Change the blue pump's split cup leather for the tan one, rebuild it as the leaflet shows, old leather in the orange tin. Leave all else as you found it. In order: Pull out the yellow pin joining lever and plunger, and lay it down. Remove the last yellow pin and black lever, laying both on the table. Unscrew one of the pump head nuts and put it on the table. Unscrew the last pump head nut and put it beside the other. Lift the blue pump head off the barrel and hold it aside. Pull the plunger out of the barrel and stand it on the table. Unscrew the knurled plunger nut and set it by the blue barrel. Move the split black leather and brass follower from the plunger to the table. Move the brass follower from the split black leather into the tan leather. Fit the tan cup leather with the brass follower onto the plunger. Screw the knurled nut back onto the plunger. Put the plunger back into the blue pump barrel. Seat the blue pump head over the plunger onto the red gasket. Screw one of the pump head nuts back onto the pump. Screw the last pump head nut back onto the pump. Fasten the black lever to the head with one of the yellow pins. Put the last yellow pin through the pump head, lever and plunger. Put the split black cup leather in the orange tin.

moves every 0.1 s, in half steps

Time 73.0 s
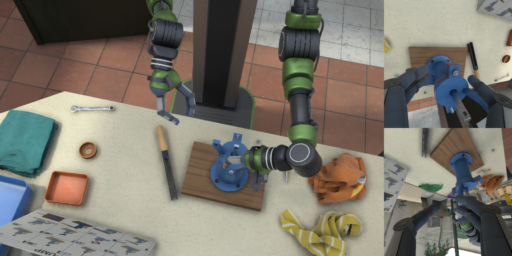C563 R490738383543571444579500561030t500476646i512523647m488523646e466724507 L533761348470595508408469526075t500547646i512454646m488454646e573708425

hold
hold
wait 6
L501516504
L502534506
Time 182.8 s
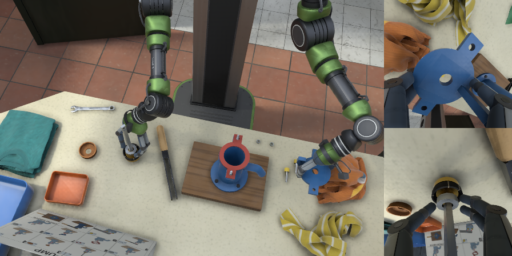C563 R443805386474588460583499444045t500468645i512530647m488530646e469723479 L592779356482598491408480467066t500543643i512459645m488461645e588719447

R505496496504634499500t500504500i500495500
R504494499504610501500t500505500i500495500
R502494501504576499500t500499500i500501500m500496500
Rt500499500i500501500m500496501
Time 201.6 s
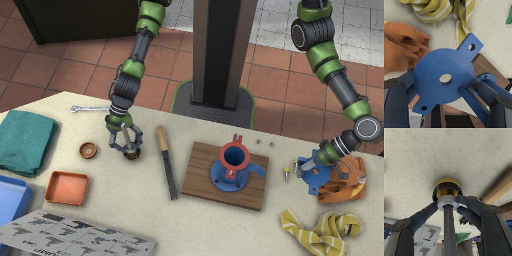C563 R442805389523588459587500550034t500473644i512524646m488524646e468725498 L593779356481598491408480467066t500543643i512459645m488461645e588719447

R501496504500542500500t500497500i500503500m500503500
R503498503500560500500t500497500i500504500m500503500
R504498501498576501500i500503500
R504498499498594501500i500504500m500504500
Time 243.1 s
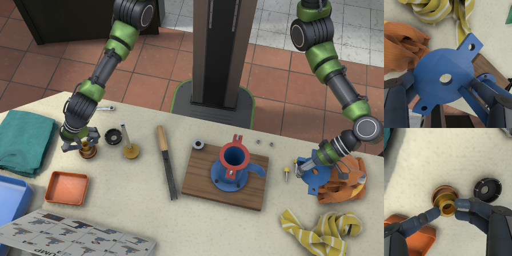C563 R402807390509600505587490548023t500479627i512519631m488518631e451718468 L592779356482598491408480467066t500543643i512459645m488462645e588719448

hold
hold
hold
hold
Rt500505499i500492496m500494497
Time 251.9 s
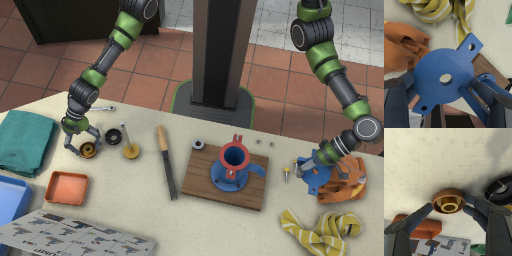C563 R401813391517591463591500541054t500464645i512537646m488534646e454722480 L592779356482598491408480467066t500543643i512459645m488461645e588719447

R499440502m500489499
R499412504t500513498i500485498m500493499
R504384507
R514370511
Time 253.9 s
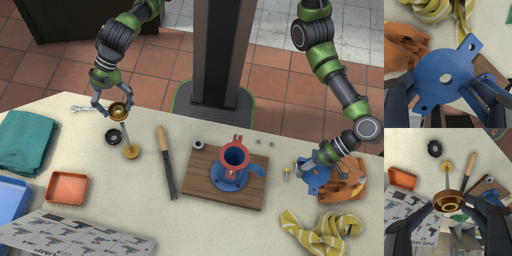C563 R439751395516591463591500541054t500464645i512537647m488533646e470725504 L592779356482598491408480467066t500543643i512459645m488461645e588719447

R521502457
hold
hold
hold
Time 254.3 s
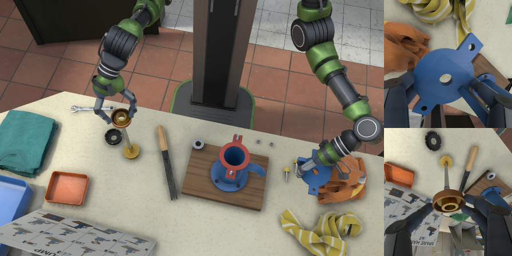C563 R442751390517591463591500541054t500464645i512537647m488533646e468725499 L592779356482598491408480467066t500543643i512459645m488461645e588719447

hold
hold
hold
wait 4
R497504503496500495500
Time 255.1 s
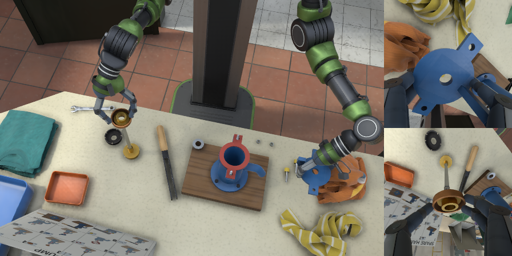C563 R442751390517591463591500541054t500464645i512537647m488533646e468725499 L592779356482598491408480467066t500543643i512459645m488461645e588719447

R495508504493500490500
R495514504490500486500
R495514504487500485500
R495520504488500489500
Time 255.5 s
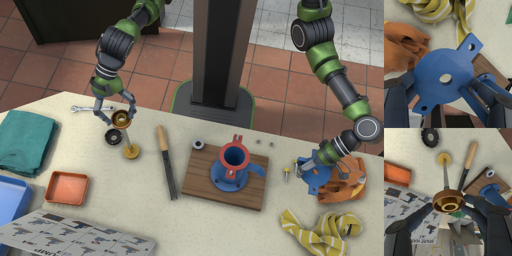C563 R441753390522589459591496541054t500464645i512537647m488533646e469725501 L592779356481598491408480467066t500543643i512459645m488461645e588719447

R495524504491500492500
R497530503
R499536502
R499538504
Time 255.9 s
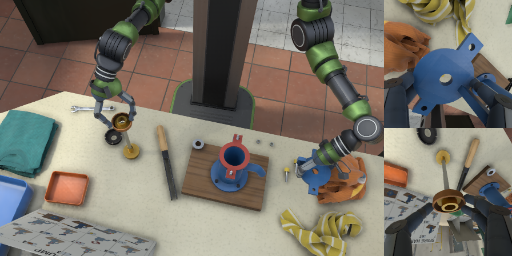C563 R441758390525586456591495541054t500464645i512537647m488533646e469725503 L592779356482598491408480467066t500543643i512459645m488461645e588719447

R499542504
R499550504
R499562504
R499582502
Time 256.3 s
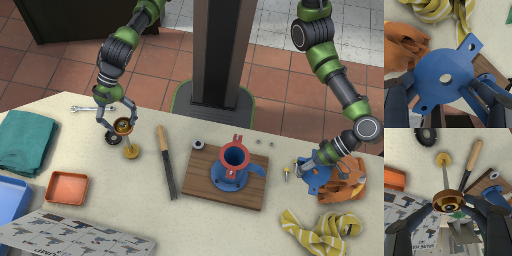C563 R441765390525586456591495541054t500464645i512537647m488533646e470725504 L592779356482598491408480467066t500543643i512459645m488461645e588719447

R499598502
R499610502
R499614502
R499612502
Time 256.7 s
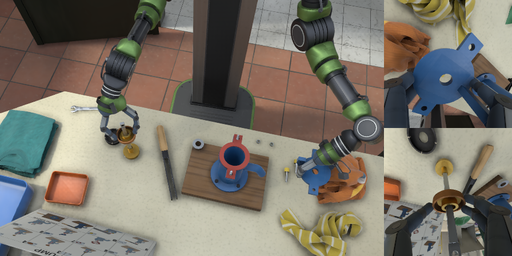C563 R441782390525586456591495541054t500464645i512537647m488533646e470725504 L592779356482598491408480467066t500543643i512459645m488461645e588719447

R499606504
R499588504
R499566504
R499538504
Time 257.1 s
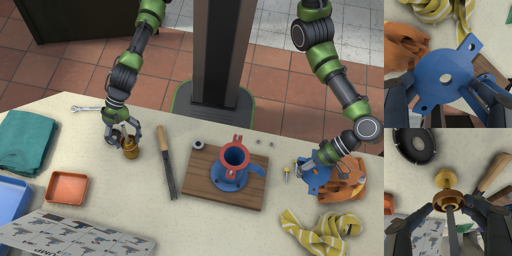C563 R441797390525586456591494541054t500464645i512537647m488533646e469725501 L592779356482598491408480467066t500543643i512459645m488461645e588719447

hold
hold
hold
hold
hold
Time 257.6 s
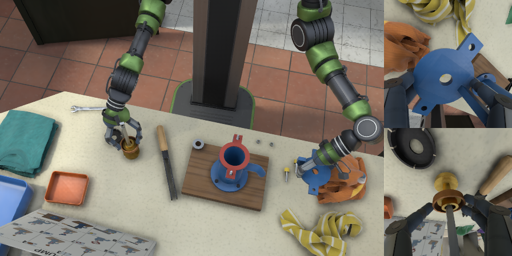C563 R441799390525586456591495541054t500464645i512537647m488533646e469725501 L592779356482598491408480467066t500543643i512459645m488461645e588719447

hold
hold
R499498502
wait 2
R499500502
hold
R497504503
R497504503
R497508503
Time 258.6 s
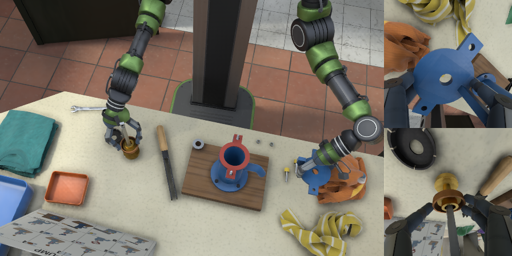C563 R441800390525586456591495541054t500464645i512537647m488533646e469725501 L592779356482598491408480467066t500543643i512459645m488461645e588719447

R499510502
R499512502
R499514502
R499514502i500486497
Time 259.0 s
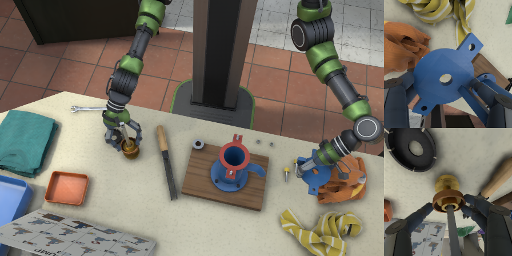C563 R441802390525586456591495541054t500464645i512537647m488533646e469725500 L592779356482598491408480467066t500543643i512459645m488461645e588719447

R499514502
R499514504
R499514504
R499514502
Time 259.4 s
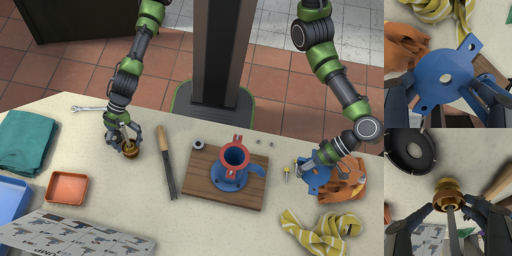C563 R441805390525586456591495541054t500464645i512537647m488533646e468725499 L592779356482598491408480467066t500543643i512459645m488461645e588719447

R499514502
R501514502
R501512502
R499514502
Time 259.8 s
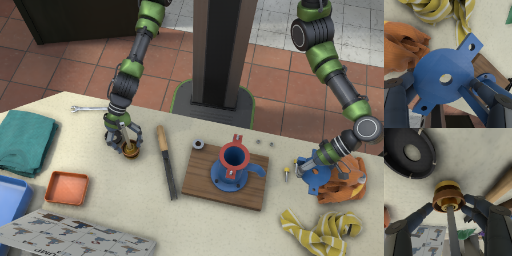C563 R441807390525586456591495541054t500464645i512537647m488533646e468725498 L592779356482598491408480467066t500543643i512459645m488461645e588719447

R499514502
R499510502
hold
hold
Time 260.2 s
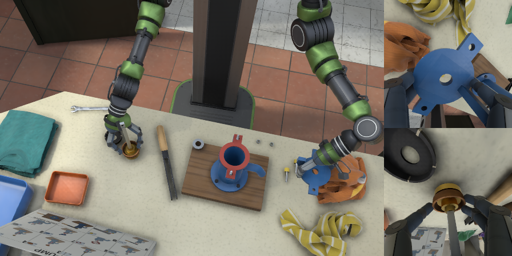C563 R441809390525586456591495541054t500464645i512537647m488533646e468725497 L592779356482598491408480467066t500543643i512459645m488461645e588719447

hold
Rt500510498
R499500502t500505499i500494499m500498500
Rt500499500i500501500m500501500
Rt500498500i500502500m500502500
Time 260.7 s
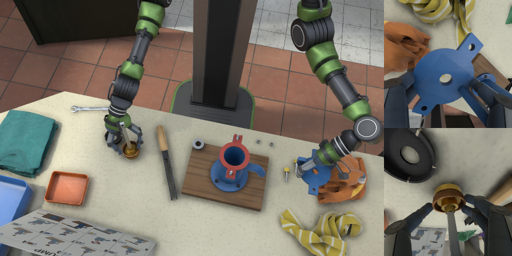C563 R441809390525586456591495541056t500463645i512539647m488533646e468725497 L592779356482598491408480467066t500543643i512459645m488461645e588719447

Rt500497500i500503500m500503500
Rt500496500i500503500m500505500
Rt500492500i500508500m500512500
Rt500492500i500506500m500513500
Ri500504500m500508500
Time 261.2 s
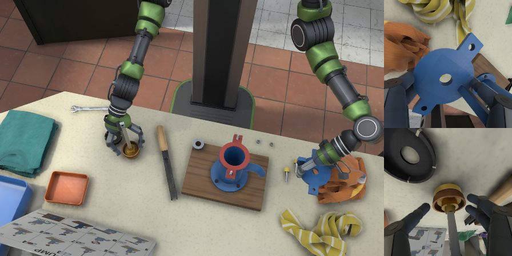C563 R441809390525586456591495541072t500456645i512545647m488543646e468725497 L592779356482598491408480467066t500543643i512459645m488461645e588719447

Ri500501500
hold
R498488509
R494474516
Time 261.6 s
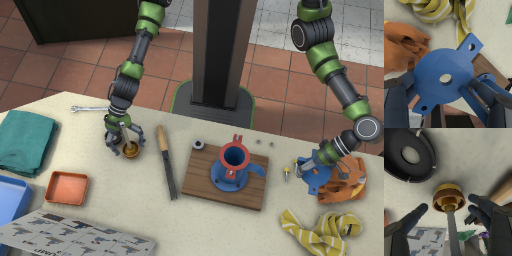C563 R441809390525586456591495541076t500453645i512546647m488546646e468725497 L592779356482598491408480467066t500543643i512459645m488461645e588719447

R488456531
R480442547t500501500i500499500m500499500
R482436561t500510500i500491500m500490500
R492434567t500513500i500488500m500488500
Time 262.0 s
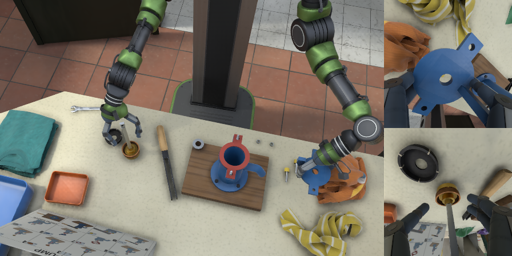C563 R438800397525586456591495541066t500458645i512542647m488541646e470725504 L592779356481598491408480467066t500543643i512459645m488461645e588719447

R524444555500498500500t500512500i500488500m500488500
R561458532501494502500t500503500i500498500m500498500
R598474509501492502500t500507499i500495499m500494499
R623484494501492504500t500502500i500498500m500498500
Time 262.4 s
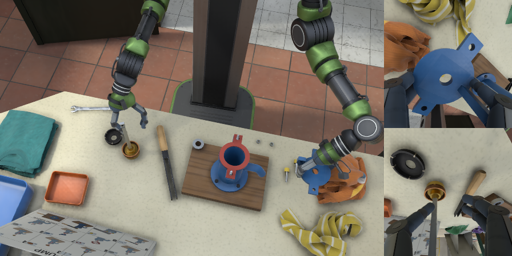C563 R448794402525587457590496544049t500467645i512534646m488533646e473723514 L592779356481598491408480467066t500543643i512459645m488461645e588719447

R636488488501492504500t500507499i500494499m500495499
R642490486501492504500t500499501i500499501m500500501
R643490484499492502500
R645490483499490502500
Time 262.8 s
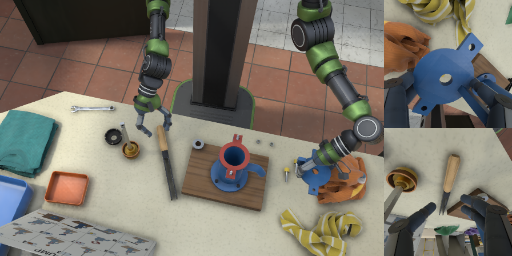C563 R470793399524588458588498547047t500468646i512532647m488532647e468723516 L592779356482598491408480467066t500543643i512459645m488461645e588719447

R645492483499490502500t500498500
R645492483501490502500
R637496483501492502500
R621504488501492502500
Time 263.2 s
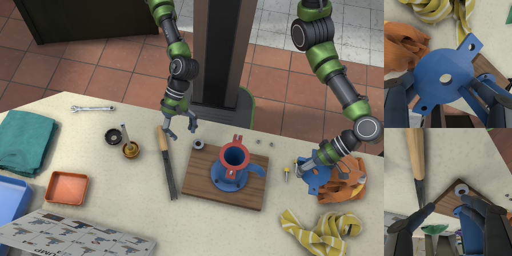C563 R492792396524588459586500551048t500467646i512532647m488532647e464724509 L592779356482598491408480467066t500543643i512459645m488461645e588719447

R593520490
R559540495
R531554499
R513558502
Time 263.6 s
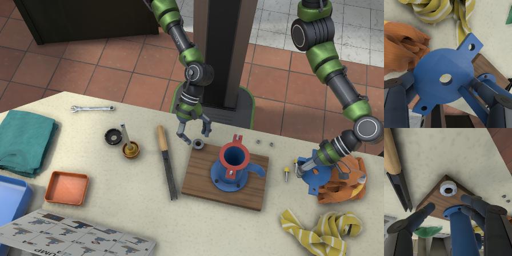C563 R502798395524588460585500553049t500467646i512532647m488532647e466725502 L593779356481598491408480467066t500543643i512459645m488461645e588719447

R503548503
hold
hold
hold
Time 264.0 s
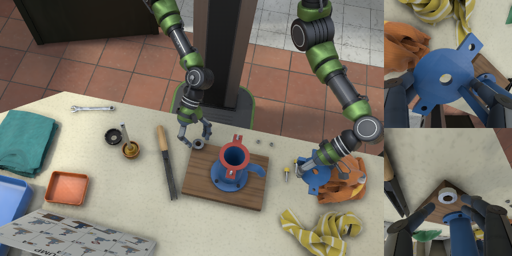C563 R502803395525588460585500553049t500467646i512532647m488532647e467725500 L593779356481598491408480467066t500543643i512459645m488461645e588719447

hold
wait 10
R498512501
R500524500
R500530500
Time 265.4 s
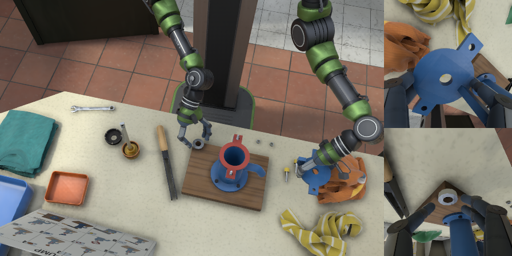C563 R502804395525588460585500553049t500467646i512532647m488532647e467725499 L593779356481598491408480467066t500543643i512459645m488461645e588719447

R500528500
hold
hold
R499502502
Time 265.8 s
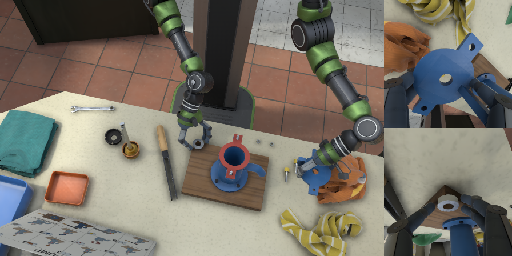C563 R503808394525588460585500553049t500467646i512532647m488532647e468725498 L593779356481598491408480467066t500543643i512459645m488461645e588719447

Rt500504500i500495500m500495500
Rt500510500i500494500
Rt500505500i500494500m500494500
Rt500505500i500494500m500494500
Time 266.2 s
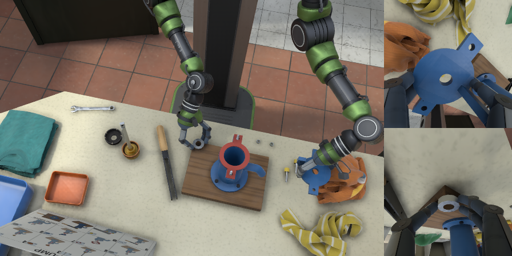C563 R503808394525588460585500553037t500473646i512526647m488527647e468725498 L593779356481598491408480467066t500543643i512459645m488461645e588719447

Rt500499500i500495500m500494500
Rt500506499i500495499m500496499
Rt500512496i500492497m500493497
Rt500516495i500490497m500491497
R499496502
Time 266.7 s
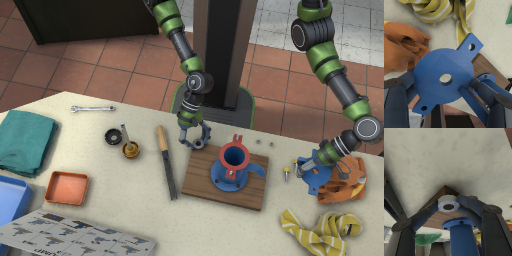C563 R503808394525588460585500553033t500475645i512525647m488525646e468725498 L593779356481598491408480467066t500543643i512459645m488461645e588719447

R499482502t500515495i500488496m500489497
R499464502i500487496
R499432502i500486495
R497402503t500514496i500483495m500494499
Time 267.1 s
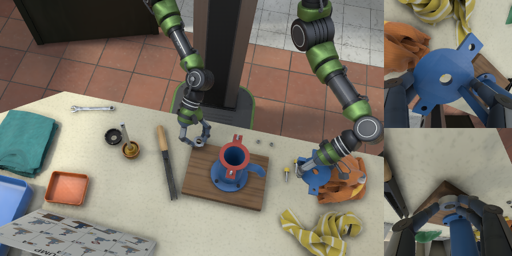C563 R503802394525588460585500553030t500477644i512526647m488522645e467725499 L593779356481598491408480467066t500543643i512459645m488461645e588719447

R487382506
R471376508
R444386514
R416402518t500512496
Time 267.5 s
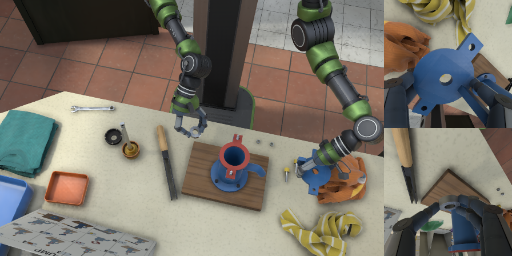C563 R498784395525588460585500553030t500477644i512526647m488522646e464725505 L593779356481598491408480467066t500543643i512459645m488461645e588719447

R390418523
R374428526t500511497i500484495m500495498
R365434529
R361436530t500510497i500485495
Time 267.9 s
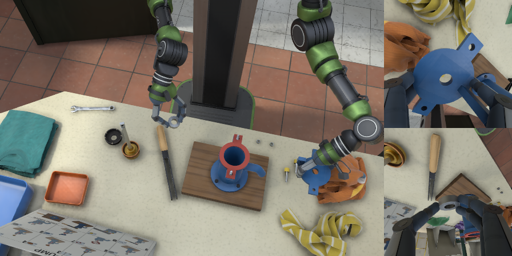C563 R479773399526588460585499553030t500477644i512526647m488522646e464723515 L592779356481598491408480467066t500543643i512459645m488461645e588719447

R361436530m500496499
R361436530499502502500
R361436530
R360436528
